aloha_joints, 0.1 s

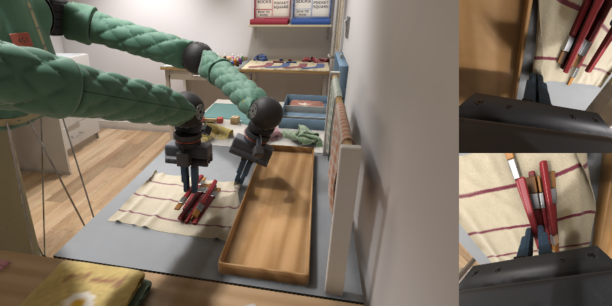R joints 88 50 -111 115 -102 70 -15, 671 -226 50, 0 0 -100, 99 -14 0, 11. L joints 74 10 -90 71 -88 92 -35, 790 -115 27, -34 3 -94, -94 10 34, 2. Torso joints 716. Base. Camera 875 -1063 494, -11 92 -38, 99 12 -1
[1.283, 0.177, -1.574, 1.243, -1.544, 1.611, -0.603, 0.02, 1.538, 0.881, -1.935, 2.006, -1.772, 1.228, -0.268, 0.10, 0.716, 0.000, 0.000, 0.000]

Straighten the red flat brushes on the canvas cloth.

[1.283, 0.177, -1.574, 1.243, -1.544, 1.611, -0.602, 0.05, 1.532, 0.875, -1.927, 1.973, -1.768, 1.220, -0.282, 0.08, 0.716, 0.000, 0.000, 0.000]
